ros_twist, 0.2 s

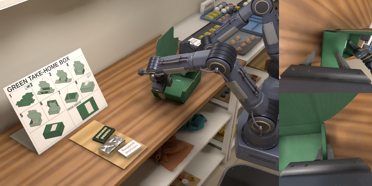R 526 -135 29, 50 0 -86, 0 -100 1, 9. L 512 144 95, 2 -56 -83, 2 -83 56, 70. Base. Camera -60 1496 1065, 39 -73 -56, -89 -46 -1

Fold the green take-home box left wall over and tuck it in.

right_twist: {linear: {x: 0.000, y: 0.000, z: 0.000}, angular: {x: 0.00, y: 0.00, z: 0.00}}
right_gripper: {position: 0.000}
left_twist: {linear: {x: 0.003, y: -0.112, z: -0.038}, angular: {x: -0.08, y: 0.03, z: 0.01}}
left_gripper: {position: 0.060}
cmd_vel: {linear: {x: 0.000, y: 0.000}, angular: {z: 0.00}}
